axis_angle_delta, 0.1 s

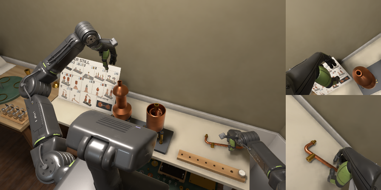R 588 -350 22, 0 0 -100, 98 21 0, 12, tips 17 28 107, 18 66 108, 6 43 74, -10 40 66, -22 39 60. L 513 285 404, 0 1 -100, -100 -1 0, 33, tips 15 -22 125, 24 -71 126, 7 -71 126, -10 -41 66, -22 -39 60. Base. Camera -141 -159 909, 69 29 -67, 39 -92 1

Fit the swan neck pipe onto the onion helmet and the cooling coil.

right position: 0.0 -0.1 -0.5; rotation: 0.06 0.11 0.99 0.4; gripper: 1.2; thumb: 0.1 0.0 0.0; index: 0.0 0.0 0.0; middle: 0.0 0.0 -0.1; ring: 0.0 0.0 0.0; little: 0.1 0.0 -0.1
left rotation: -1.00 -0.02 0.08 0.1; gripper: 3.3; thumb: 0.0 0.0 0.0; index: 0.0 0.0 0.0; middle: 0.0 0.0 0.0; ring: 0.0 0.0 0.0; little: 0.0 0.0 0.0
base: 0.0 0.0 0.0
